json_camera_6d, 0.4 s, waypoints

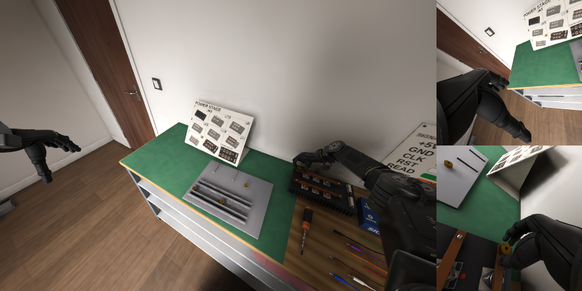R 422 116 757, 0 76 65, -66 -49 57, 25, tips 12 20 105, 20 58 105, 6 58 106, -8 34 55, -18 33 49. L -377 40 352, 0 76 65, 13 64 -75, 81, tips 13 10 103, 18 -89 104, 3 -90 105, -11 -90 102, -24 -88 86. Base. Camera 664, 0 -76 -65
{"right": {"position": [0.422, 0.116, 0.757], "rotation": [-0.748, 0.432, -0.504, -0.664, -0.488, 0.567], "gripper": 0.025, "thumb": [0.012, 0.020, 0.105], "index": [0.020, 0.058, 0.105], "middle": [0.006, 0.058, 0.106], "ring": [-0.008, 0.034, 0.055], "little": [-0.018, 0.033, 0.049]}, "left": {"position": [-0.377, 0.040, 0.352], "rotation": [0.992, -0.084, 0.099, 0.130, 0.643, -0.754], "gripper": 0.081, "thumb": [0.013, 0.010, 0.103], "index": [0.018, -0.089, 0.104], "middle": [0.003, -0.090, 0.105], "ring": [-0.011, -0.090, 0.102], "little": [-0.024, -0.088, 0.086]}, "base": [0.000, 0.000, 0.000]}

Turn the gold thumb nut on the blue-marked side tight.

{"right": {"position": [0.422, 0.116, 0.756], "rotation": [-0.741, 0.439, -0.508, -0.671, -0.483, 0.562], "gripper": 0.021, "thumb": [0.012, 0.024, 0.105], "index": [0.019, 0.055, 0.105], "middle": [0.006, 0.055, 0.106], "ring": [-0.008, 0.034, 0.055], "little": [-0.018, 0.033, 0.050]}, "left": {"position": [-0.377, 0.041, 0.351], "rotation": [0.992, -0.084, 0.098, 0.129, 0.645, -0.753], "gripper": 0.081, "thumb": [0.013, 0.010, 0.103], "index": [0.018, -0.089, 0.104], "middle": [0.003, -0.090, 0.105], "ring": [-0.011, -0.090, 0.102], "little": [-0.024, -0.088, 0.086]}, "base": [0.000, 0.000, 0.000]}
